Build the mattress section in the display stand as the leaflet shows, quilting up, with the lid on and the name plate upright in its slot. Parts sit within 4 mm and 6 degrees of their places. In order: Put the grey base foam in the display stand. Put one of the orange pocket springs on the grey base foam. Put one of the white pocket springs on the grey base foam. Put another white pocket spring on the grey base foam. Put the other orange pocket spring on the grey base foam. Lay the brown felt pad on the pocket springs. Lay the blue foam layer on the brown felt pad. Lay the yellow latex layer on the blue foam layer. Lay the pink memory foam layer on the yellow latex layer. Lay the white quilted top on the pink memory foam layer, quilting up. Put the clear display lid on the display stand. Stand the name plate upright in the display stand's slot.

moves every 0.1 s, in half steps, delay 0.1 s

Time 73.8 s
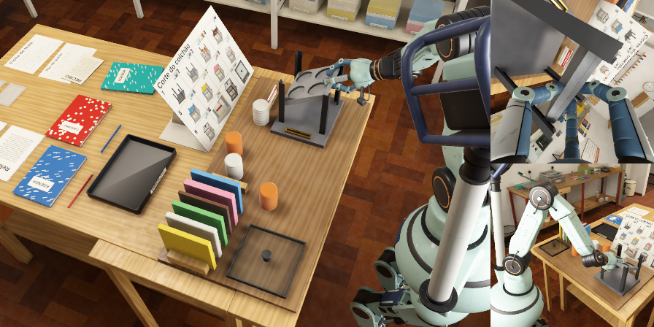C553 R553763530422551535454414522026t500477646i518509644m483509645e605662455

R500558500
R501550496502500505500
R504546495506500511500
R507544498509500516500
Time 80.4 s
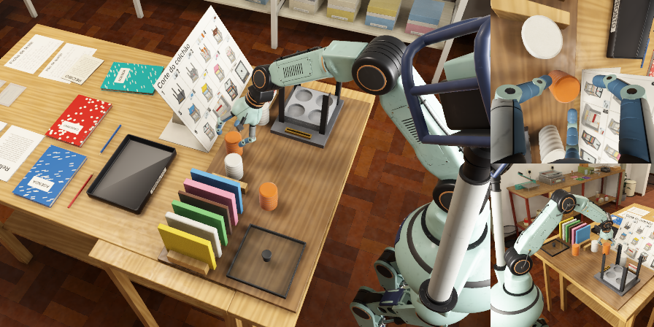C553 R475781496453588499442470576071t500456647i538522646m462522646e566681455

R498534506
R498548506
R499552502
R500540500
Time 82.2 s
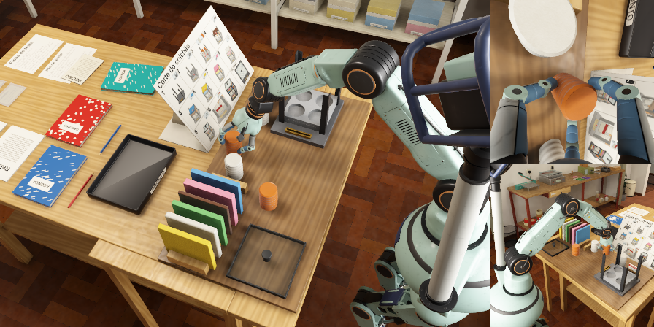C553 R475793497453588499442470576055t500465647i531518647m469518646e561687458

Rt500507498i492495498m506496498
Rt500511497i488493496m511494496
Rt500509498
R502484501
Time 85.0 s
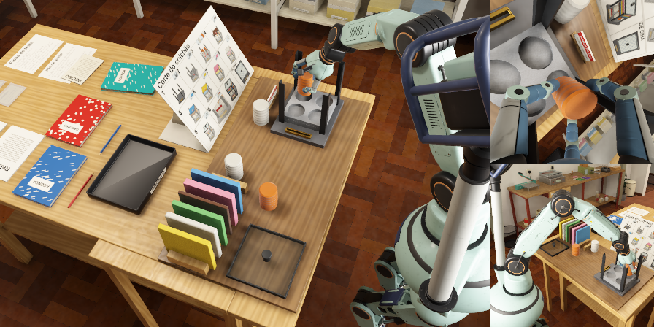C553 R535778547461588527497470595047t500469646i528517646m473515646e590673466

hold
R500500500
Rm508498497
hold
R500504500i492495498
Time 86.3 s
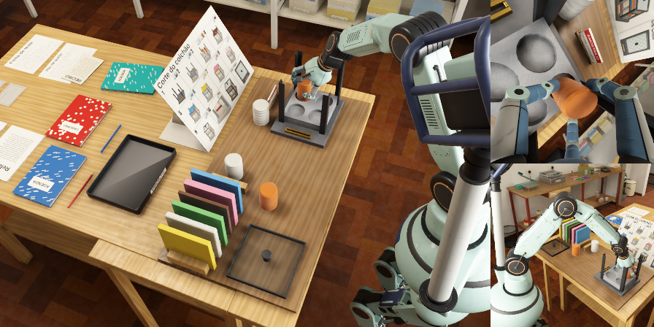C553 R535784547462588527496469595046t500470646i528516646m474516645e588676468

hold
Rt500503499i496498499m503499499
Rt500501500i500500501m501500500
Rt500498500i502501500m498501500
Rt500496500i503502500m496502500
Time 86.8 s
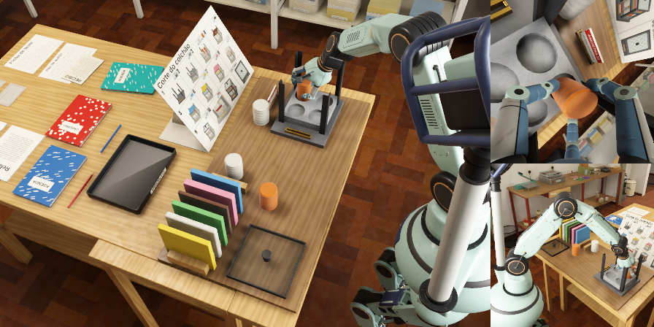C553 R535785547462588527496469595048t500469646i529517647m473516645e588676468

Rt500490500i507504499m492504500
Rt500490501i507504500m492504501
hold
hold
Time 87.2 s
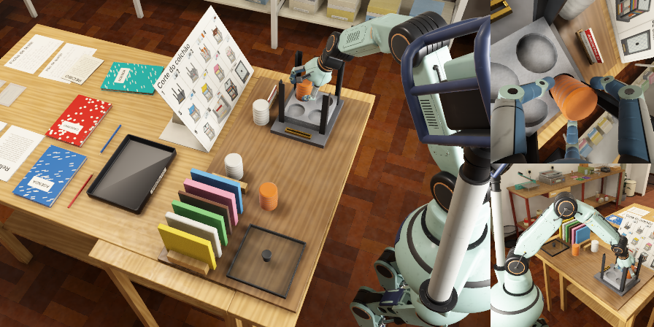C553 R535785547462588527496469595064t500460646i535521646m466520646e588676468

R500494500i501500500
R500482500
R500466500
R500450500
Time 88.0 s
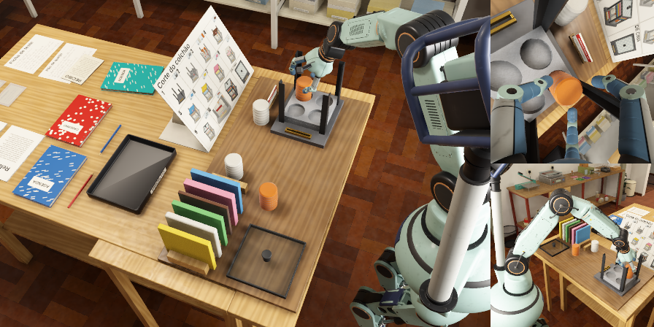C553 R535775547462588527496469595068t500458647i536521646m464521646e590672464

hold
R497476486500496500500t500498500i502501500m498501500
R493450469499490502500
R489430453497486503500
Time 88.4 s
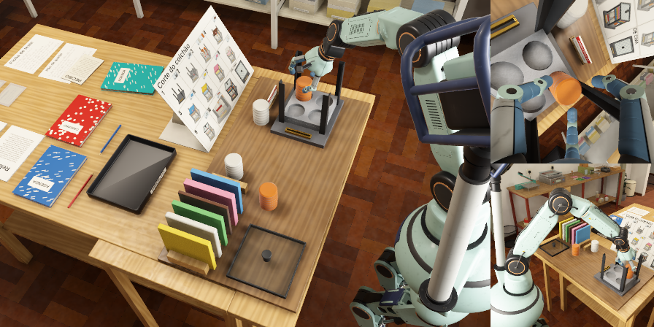C553 R534771545461588526494469595069t500457647i537521646m464521646e591671463

R482424441497484503500
R475430432497480503500
R470438424495478502500
R463454419495476502500
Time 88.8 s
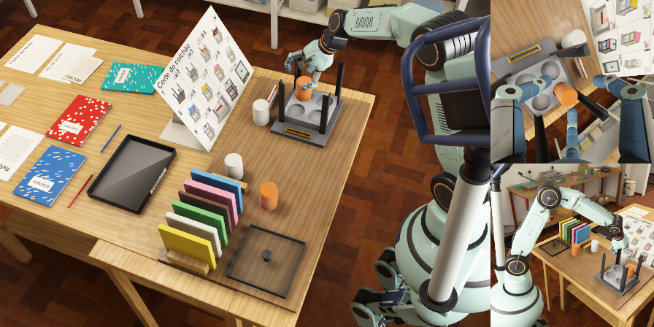C553 R530756531456588519483471594071t500456647i538522646m463522646e595664452

R456474414493476502500
R448496413491476501500
R440512416491474501500
R434522422492474499500
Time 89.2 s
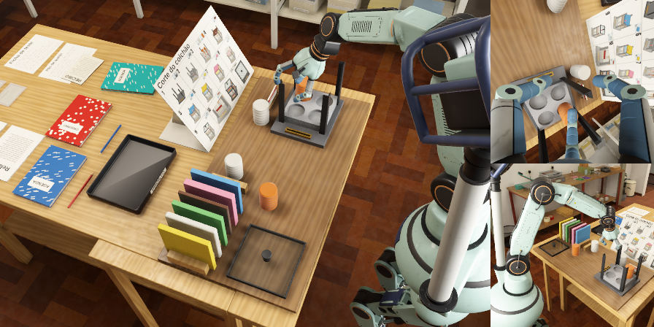C553 R521751515454588509469475591071t500456647i538522646m463522646e596661445

R432530428494476500500
R429534435494478500500
R423538440494478500500
R421538443496478500500
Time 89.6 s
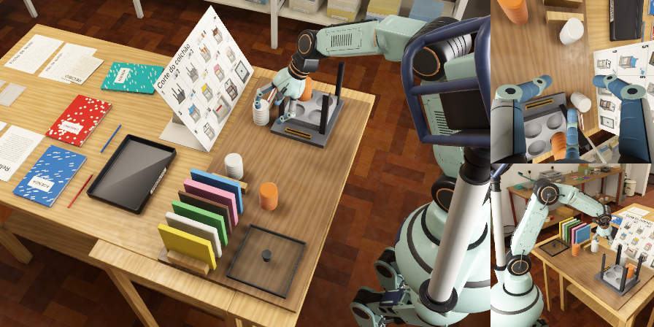C553 R504759496454589494450480584071t500456647i538522646m463522646e589663445

R421538445496478500500
R422536446496480500500
R421538443496480500500
R427546445496480500500
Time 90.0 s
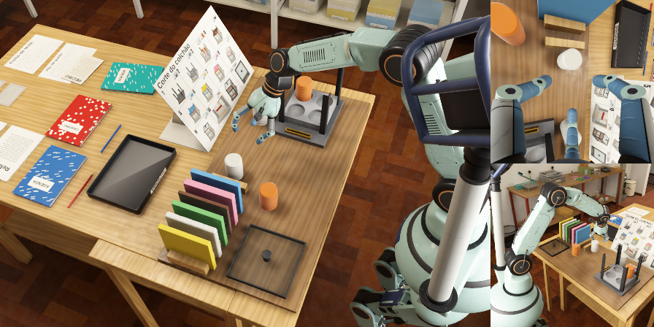C553 R487767484457589485437483576071t500456647i538522646m463522646e578669448

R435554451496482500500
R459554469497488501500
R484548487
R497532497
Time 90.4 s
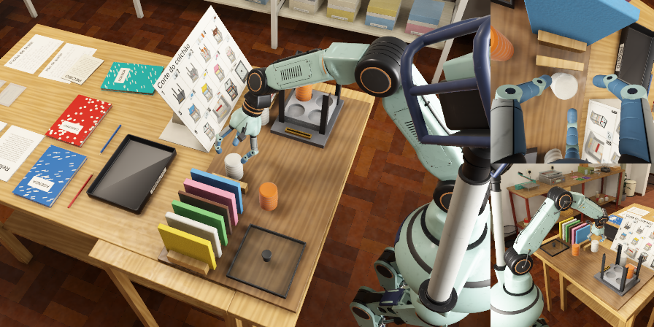C553 R476777475459589478429485569071t500456647i538522646m463522646e566678450

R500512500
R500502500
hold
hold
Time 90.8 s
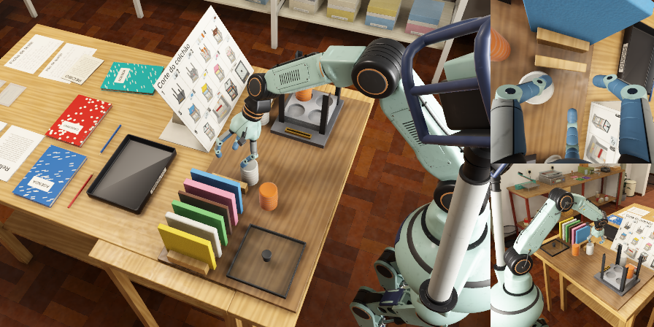C553 R475781475459588478429484569071t500456647i538522646m463522646e564680451

hold
R507518498
R514536497
R510548497
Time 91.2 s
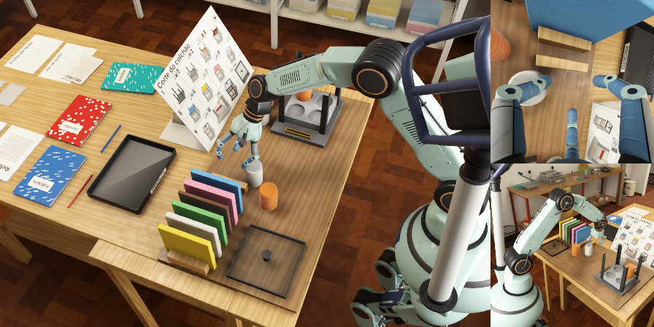C553 R476783475459588478429484569071t500456647i538522646m463522646e564680451

R503550499
R500540500
R502524501
R502510501
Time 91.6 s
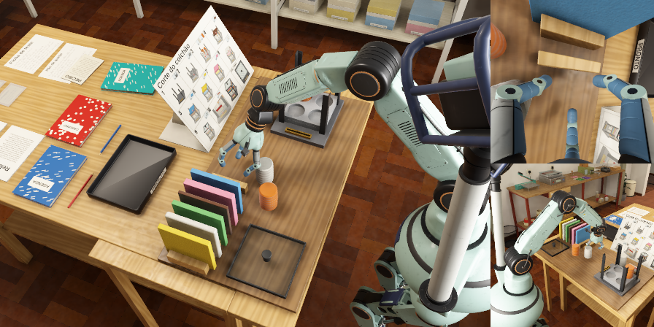C553 R477792474459588478429484569071t500456647i538522646m463522646e562683453

hold
R500502500
hold
R499498497
R499478491500506500500
R504456484500516500500
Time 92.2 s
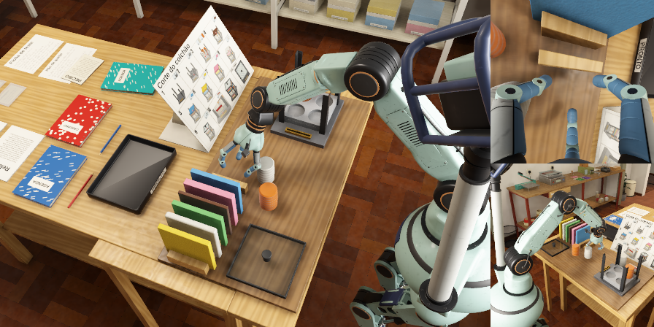C553 R477793474459588478429484569072t500456647i538522646m463522646e561684453

R521440480500524500500
R543436483500526500500
R564438491500528500500
R576452498500528500500
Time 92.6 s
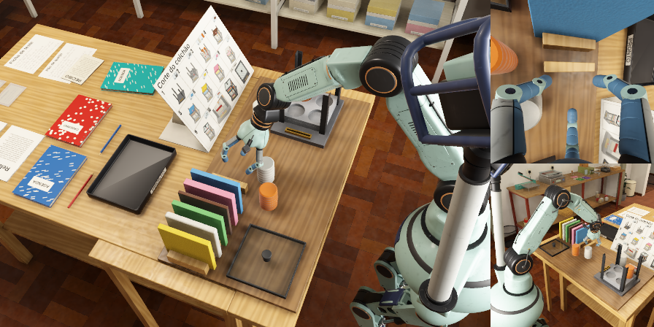C553 R480784471456588483439484578072t500456647i538522646m463522646e570674447

R578474498500528500500
R571498496501524498500
R545522496501516498500
R515536500
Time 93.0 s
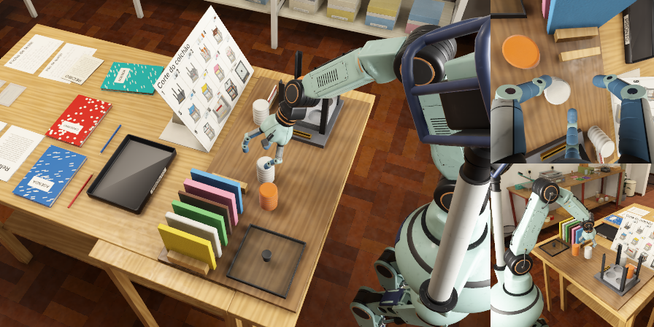C553 R498775470453588494459484590072t500456647i538522646m463522646e583664440

R501528503
R499514502
hold
R501500498
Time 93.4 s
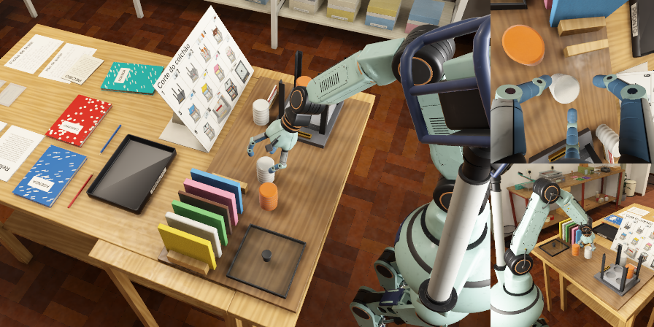C553 R500781471453588495461484590072t500456647i538522646m463522646e582665441

hold
hold
R502516501
R503534499
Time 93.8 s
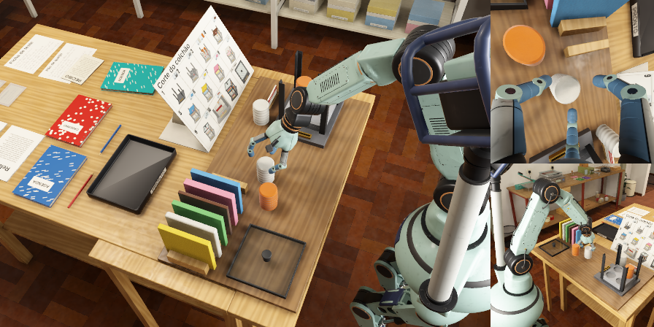C553 R500781470453588495461484590072t500456647i538522646m463522646e582665441

R502548501
R500550500
R500540500
R500524500
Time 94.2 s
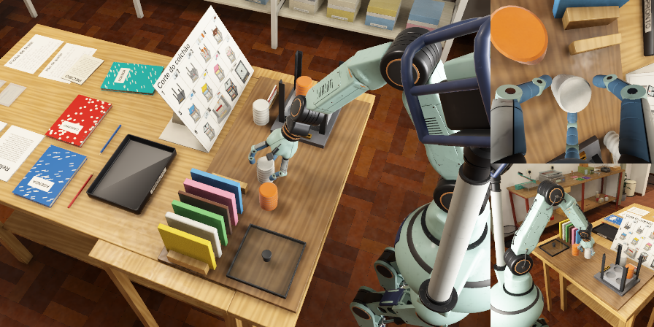C553 R500791470453588495460484590072t500456647i538522646m463522646e577668444

hold
R500502500
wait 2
Rt500505500i496498501m504498501
hold
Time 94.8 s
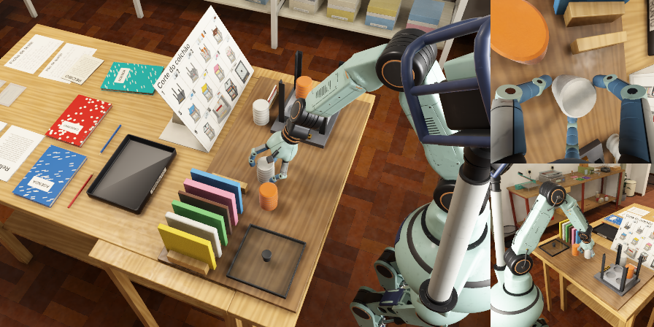C553 R500793470453588495460484590072t500456647i538522646m463522646e575670445

Rt500505500i496498500m504497500
Rt500505500i495497500m505497500
Rt500506500i495497500m505497500
Rt500506500m505497500
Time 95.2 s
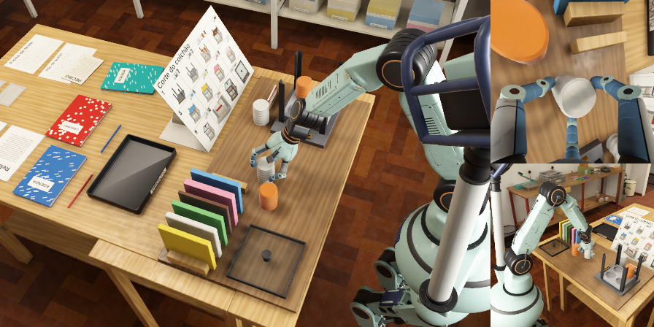C553 R500793470453588495460484590061t500462647i534520647m467519647e575670445

Rt500502500i495497500m505497500
Rt500503499i496498499m504498499
Rt500506498i492495497m508495497
Rt500510497i488493496m512493496
R501486503
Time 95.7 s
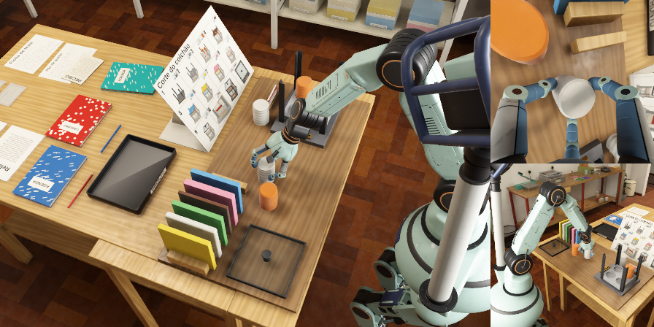C553 R500793470453588495460484590054t500465647i531518647m470517647e575670445

R502458505
R511438521500504500500
R528434550500510500500
R539438571500514500500
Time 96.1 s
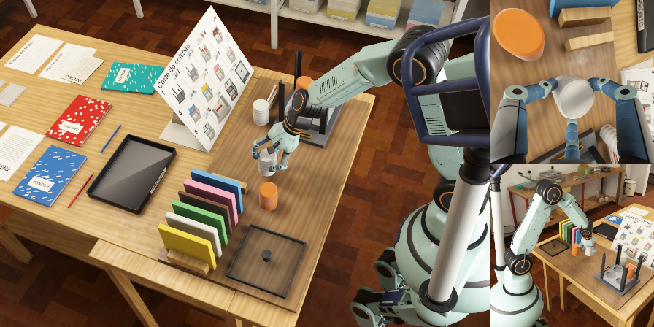C553 R501785472453588496462484591051t500466646i530517646m471517647e580666443

R543442581500516500500
R544448580500516500500
R546448580502516501500
R552450576503516499500
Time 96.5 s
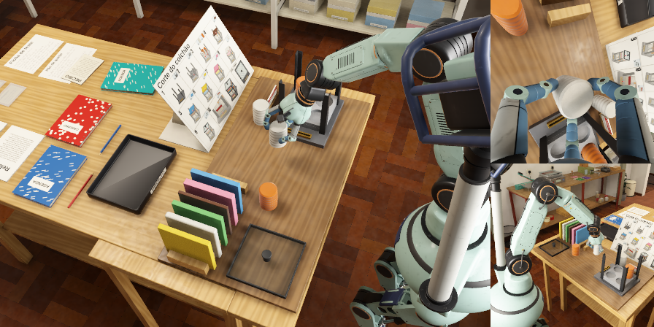C553 R510772489453588501472484595050t500467646i529517646m472516647e589662443

R558450577501518498500
R564458572501522498500
R571468571503526499500
R561490575501528498500
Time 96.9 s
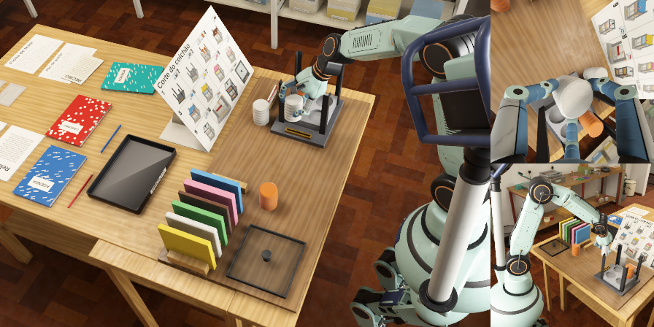C553 R523762506454588508485483598049t500468646i529516646m472516646e596660443

R534514584500530500500
R502540587500528500500
R480560578500520500500
R476568551500512500500
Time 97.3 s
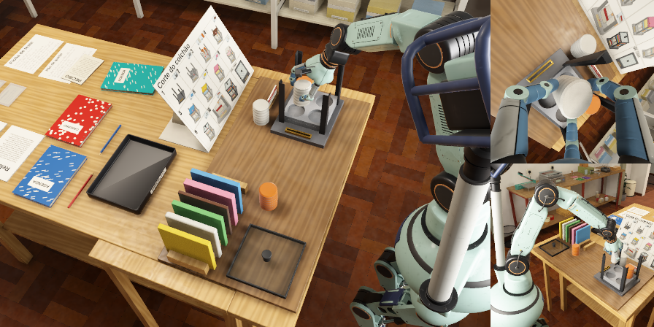C553 R530766526457588518508484598048t500468646i528516646m472515646e595662449

R485566522500506500500
R494548504
R499524497
hold
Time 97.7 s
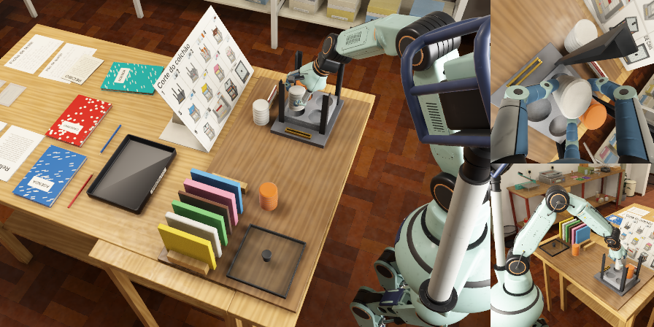C553 R528778531458588519511484598047t500468646i528516646m472515646e589669459

hold
hold
R499512502502500501500
R499524504504500501500
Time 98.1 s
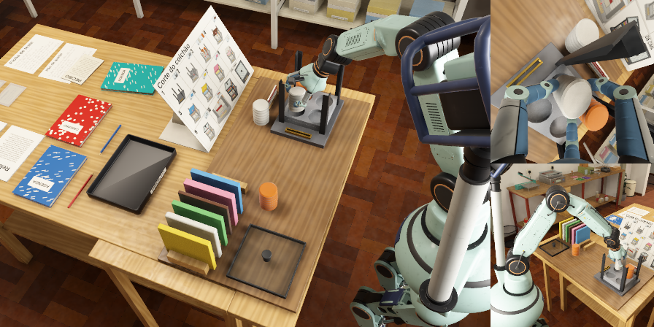C553 R528778531457588520512484598047t500469646i527515646m472515646e589669459

R497526501
R500524500i493497498
R501522498
R500516500
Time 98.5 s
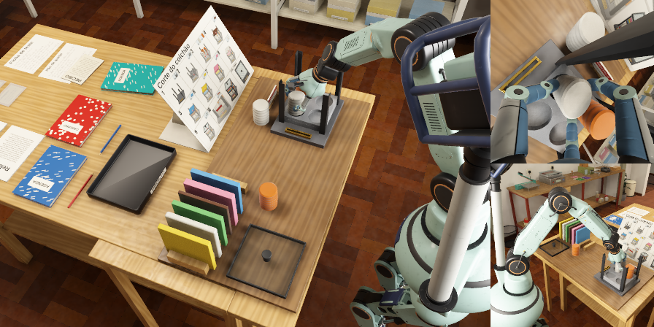C553 R527783531457588521512482598047t500469646i527515646m472515646e587671461

R500510500
hold
hold
hold
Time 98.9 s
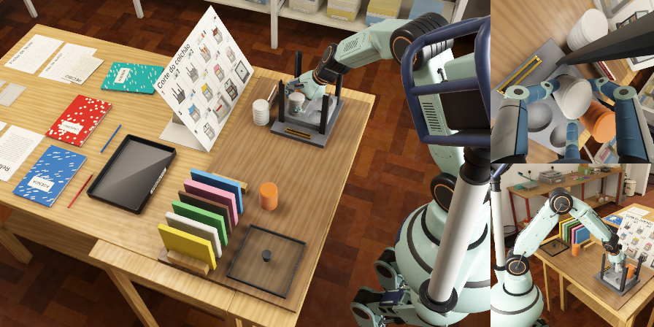C553 R527785531457588521512482598046t500469646i527516646m473516646e587672462

Rt500503499i496498499m504497498
Rt500499500i500500501m500500501
Rt500498500i502501500m498501500
Rt500496500i504502500m496502500
Rt500491501i508505500m492505500
Rt500491501m492505500
hold
